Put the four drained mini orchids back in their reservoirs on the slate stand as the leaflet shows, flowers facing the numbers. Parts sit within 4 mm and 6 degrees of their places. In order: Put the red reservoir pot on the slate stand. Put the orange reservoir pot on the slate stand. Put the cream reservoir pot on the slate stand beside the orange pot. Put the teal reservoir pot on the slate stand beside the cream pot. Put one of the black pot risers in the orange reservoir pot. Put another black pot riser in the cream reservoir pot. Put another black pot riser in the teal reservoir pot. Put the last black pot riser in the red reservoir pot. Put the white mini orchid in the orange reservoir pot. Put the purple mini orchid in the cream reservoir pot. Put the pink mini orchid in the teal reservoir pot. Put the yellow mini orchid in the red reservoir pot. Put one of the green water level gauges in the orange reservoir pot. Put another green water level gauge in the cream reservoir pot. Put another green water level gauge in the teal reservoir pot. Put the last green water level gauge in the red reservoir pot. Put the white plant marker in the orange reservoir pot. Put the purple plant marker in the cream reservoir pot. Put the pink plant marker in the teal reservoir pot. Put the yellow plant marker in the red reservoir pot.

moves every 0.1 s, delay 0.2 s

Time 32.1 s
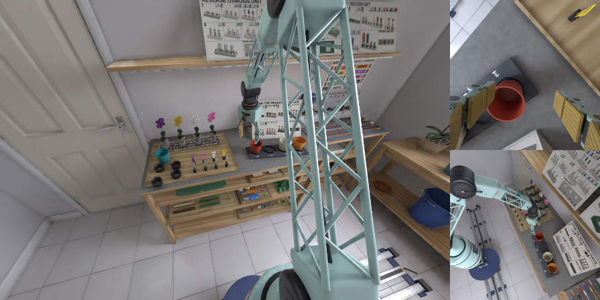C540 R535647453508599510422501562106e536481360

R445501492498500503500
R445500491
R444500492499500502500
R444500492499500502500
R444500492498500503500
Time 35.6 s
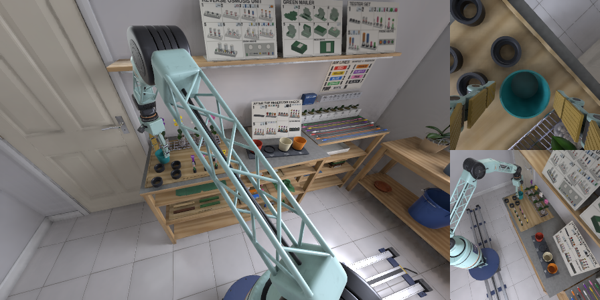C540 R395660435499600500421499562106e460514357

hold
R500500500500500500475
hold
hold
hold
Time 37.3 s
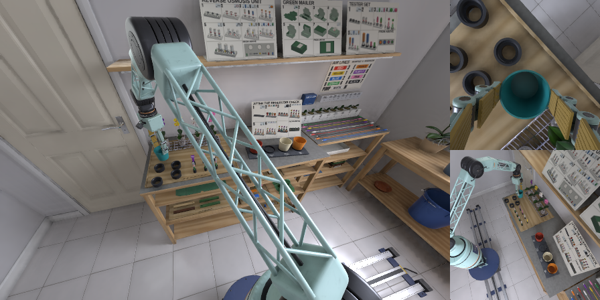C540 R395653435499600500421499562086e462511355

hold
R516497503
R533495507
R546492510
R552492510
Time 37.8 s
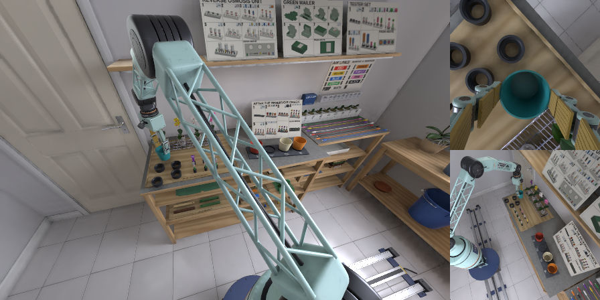C540 R400653436500600501421499562086e463510355

R555491510
R556490511
R555490511
R555491510
R555490509
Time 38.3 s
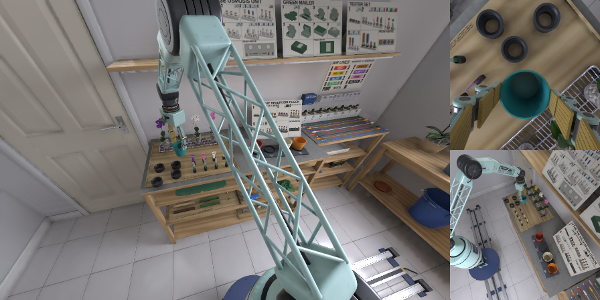C540 R431648442497600501421497562086e483497357

R555490509
R555489509
R555489508
R555488508
R555488507
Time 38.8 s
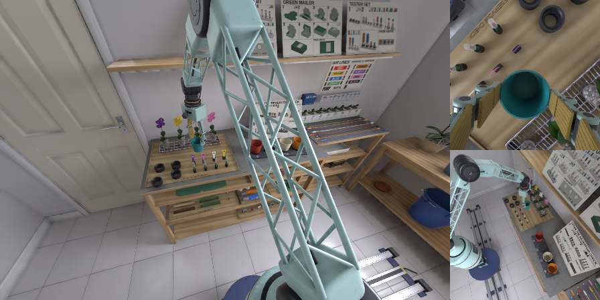C540 R458643446498600501421498562086e497490358

R555488507
R555488507
R554488507
R554488507
R555487507
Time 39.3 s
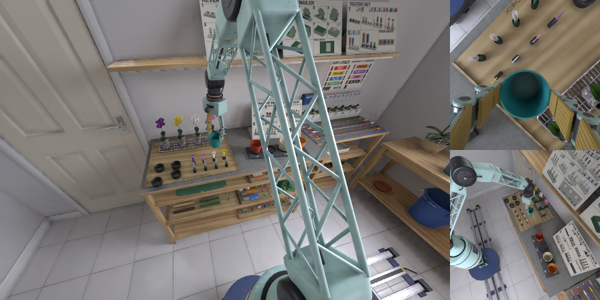C540 R491636450497600501421498562086e518482357

R555487507
R555488507
R555488507
R555487507
R555488506
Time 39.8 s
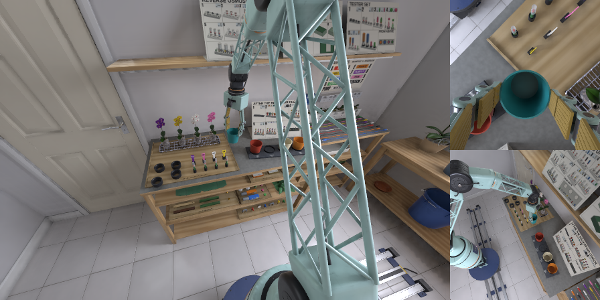C540 R521629454498600500421498562086e534478356

R555488506
R555490507
R555494507
R555500508
R554510508
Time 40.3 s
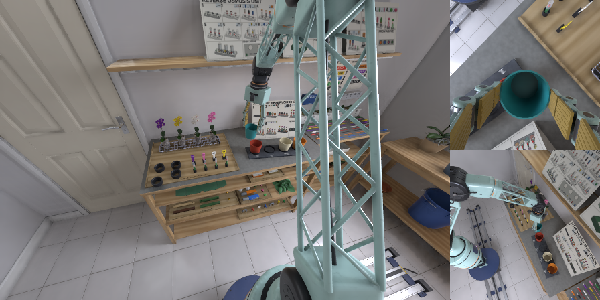C540 R550624457498600500421498562086e550477356

R551519507
R546530507
R540538506
R532545506
R525546504
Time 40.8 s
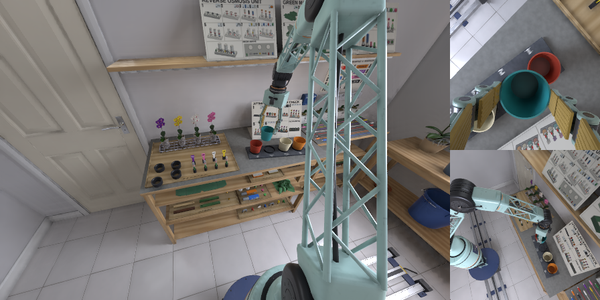C540 R577636460498600499421498562086e564486363

R515539503
R506530501
R500516500
R499505500
hold
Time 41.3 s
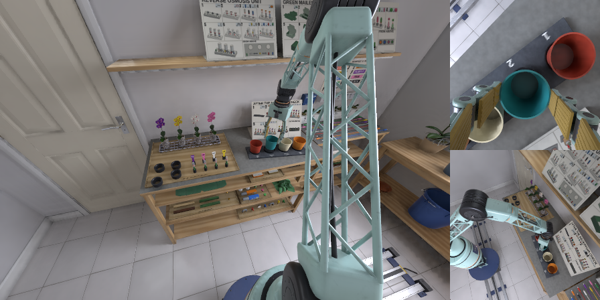C540 R584654461499600500421499562086e569495371

hold
R499506501
R499512501
R500516501
R500514499
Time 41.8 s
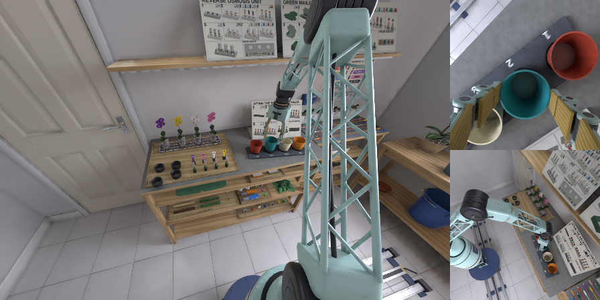C540 R584656462499600500421499562086e569496372

R500508500
R500502500
hold
hold
R500501500500500500519
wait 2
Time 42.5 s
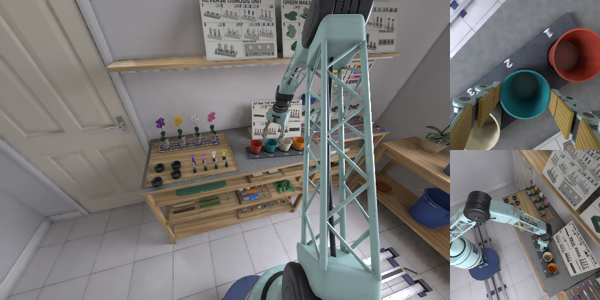C540 R584660462499600500421499562086e570498374

hold
hold
hold
R500492500
R500479500
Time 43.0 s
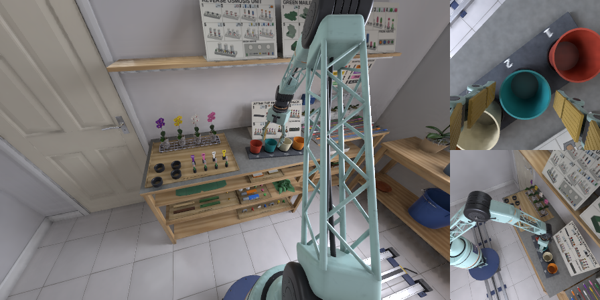C540 R584660462499600500421499562106e570498374

R500470500
R500472500
R500481500
R500491500
hold
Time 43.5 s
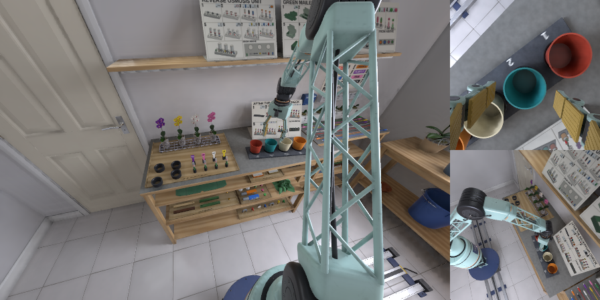C540 R584648462499600501421499562106e569491369

hold
hold
R484502496500500500460
R468503491500500500460
R454502487500500500460
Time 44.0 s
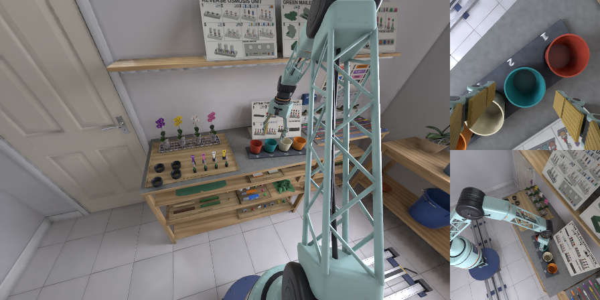C540 R582648461499600500421499562106e567491368

R448501485500500500460
R445501485500500500460
R444501485499500500460
R445499486499500501460
R445498486499500501465
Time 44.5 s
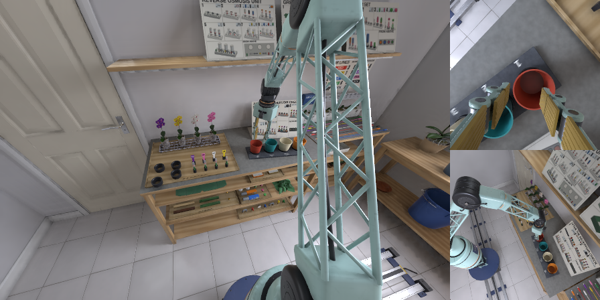C540 R558649455500600501421499562050e555487366

R445497486
R445497486
R445495487
R445494486
R445493486
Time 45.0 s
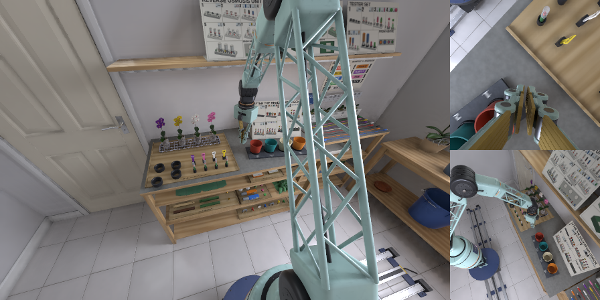C540 R528647447501600501422500562005e538483361

R445493487
R446493487
R445494487
R445495487
R445498487
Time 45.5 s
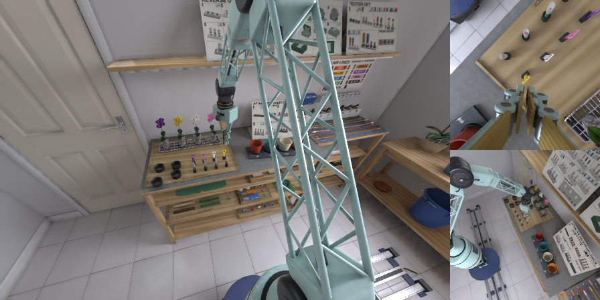C540 R498644440501600501422500562005e521480356

R445501486
R445504486
R445507486
R446510486
R447512485500500501500
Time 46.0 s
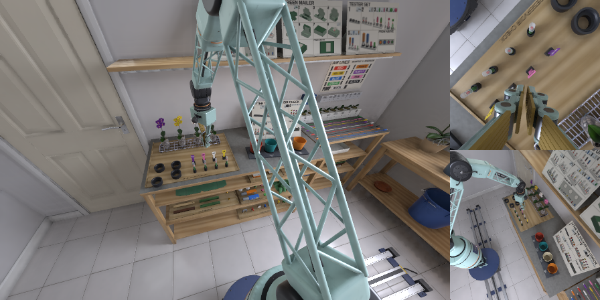C540 R468644433501600501422500562005e505481351

R448514485
R448517485
R449520486
R450521486
R454521486
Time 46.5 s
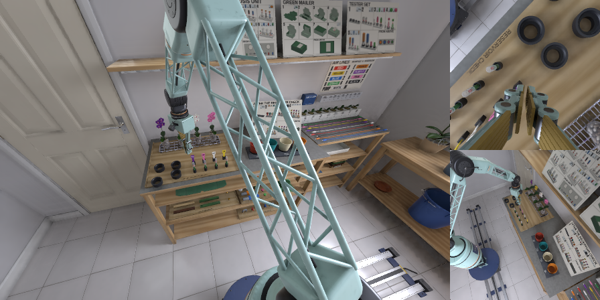C540 R440651425501600500422501562005e487487350

R463518489
R473513492500500502500
R486506496
hold
R501500501
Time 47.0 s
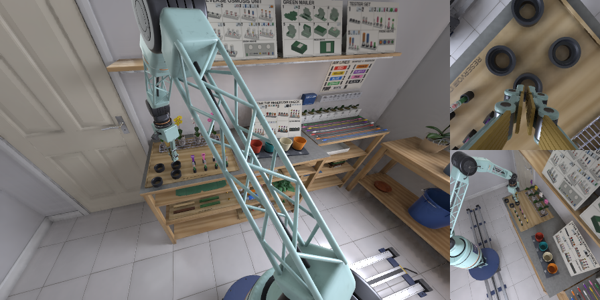C540 R420660419501600500422501562005e472496349

hold
R500502500
R500508501
R500516502
R500522503
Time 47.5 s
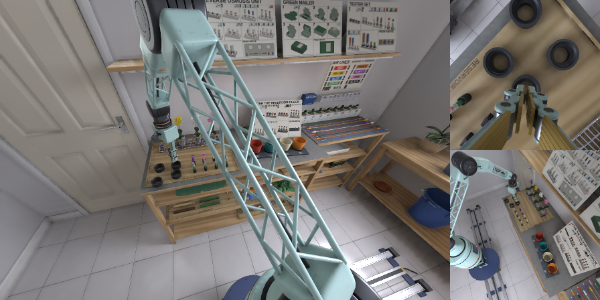C540 R419661419500600500422500562005e472496349

R500522502
R501520502
R500516502
R500508501
hold
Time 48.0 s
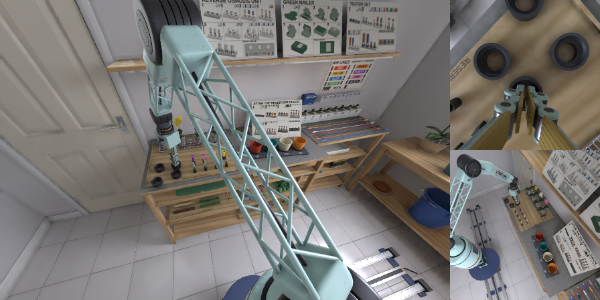C540 R420672420500600500422500562005e470503354

hold
hold
R500501499500500501511
hold
hold
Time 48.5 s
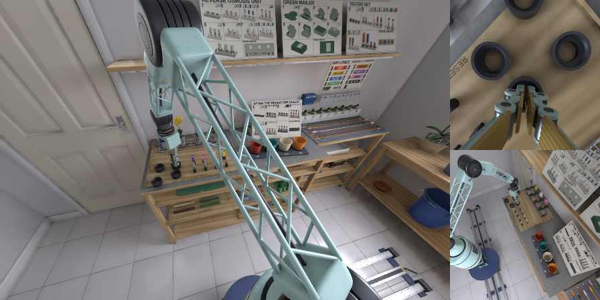C540 R420673420499600500422499562005e469503354

hold
R500500500
R500494500
R500487501
R500483501
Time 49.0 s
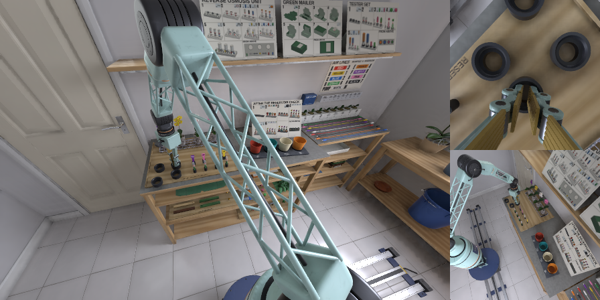C540 R420673420499600500422499562014e470503354

R500485500
R500492500
R500497500
hold
hold
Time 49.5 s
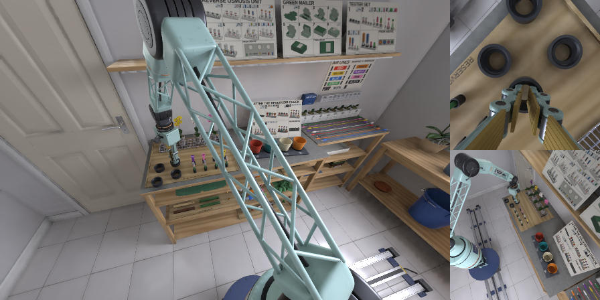C540 R420666420499600500422499562014e471499352

hold
R513498510
R527494520
R538492528
R542491530
R547490532
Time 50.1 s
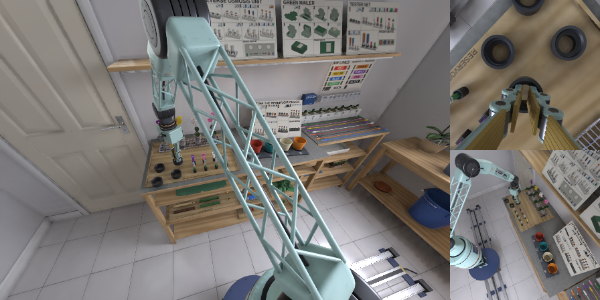C540 R425665424499600500422499562014e475499354

R549489530
R549490527
R550491525
R551491522
R552491520
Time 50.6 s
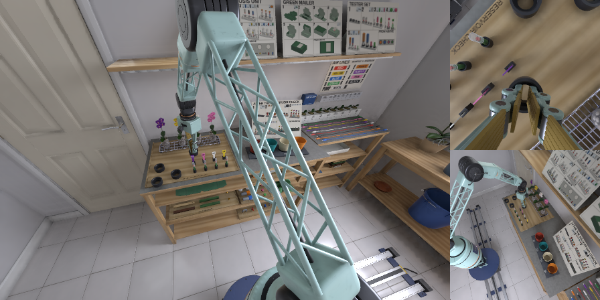C540 R450660440498600500422499562014e491497362

R553491517
R554491514
R554491511
R555491509
R556492507500500498500
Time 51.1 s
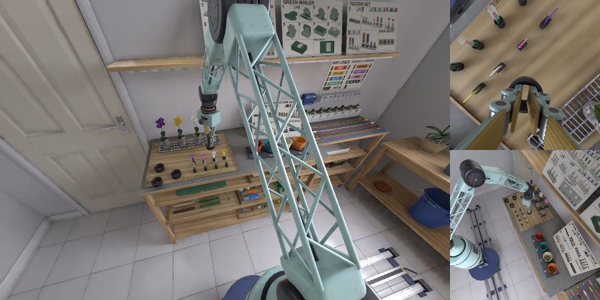C540 R481654451498600500422498562014e512492366

R556492505
R555492504
R556492504
R556492504
R556492504
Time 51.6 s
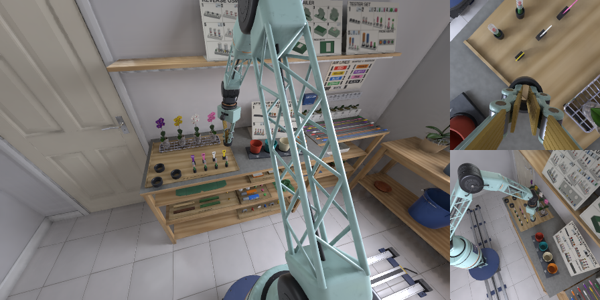C540 R511650454498600500422498562014e530488366

R556492504
R556492504
R555492505
R555492504
R556493504
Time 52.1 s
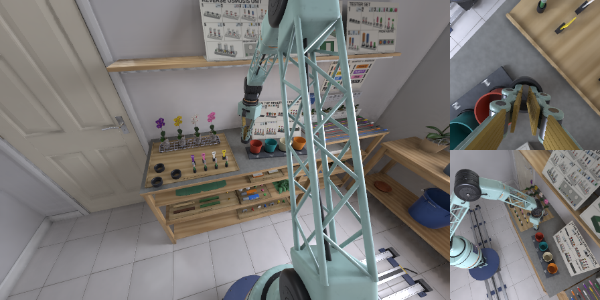C540 R539646456498600500422498562014e544486365

R556494505
R556495506
R556496506
R557497506
R556499507
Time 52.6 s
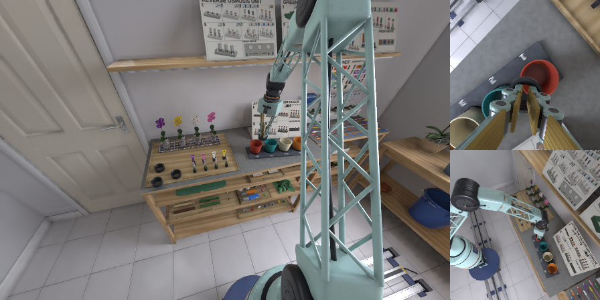C540 R572642458498600500422499562014e564487365

R556501507
R556502508
R556502508
R556503509
R556505509
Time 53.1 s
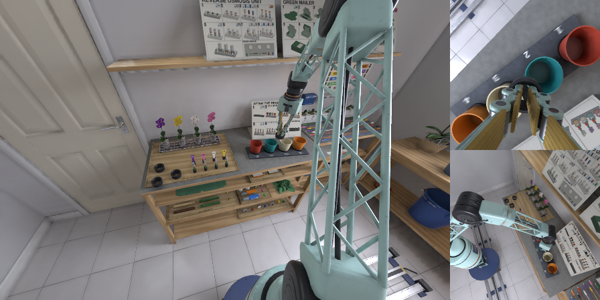C540 R600642461498600499422499562014e577491367

R555506510
R552508509
R547510509
R532515506
R517518504
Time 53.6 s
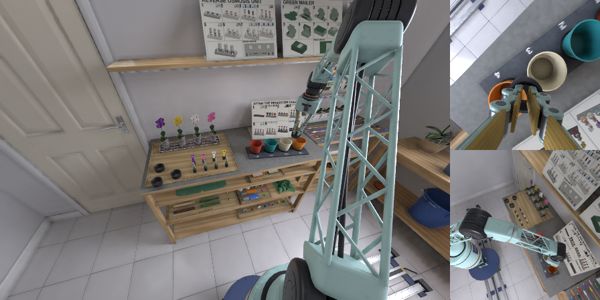C540 R632645466498600499422499562014e597504371

R506513502
hold
hold
hold
hold
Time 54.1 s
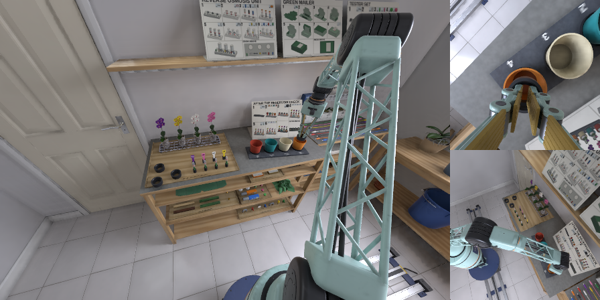C540 R639650468499600500422499562014e600508373

hold
R499512500
R499524500500500499500
R499533500
R499532500
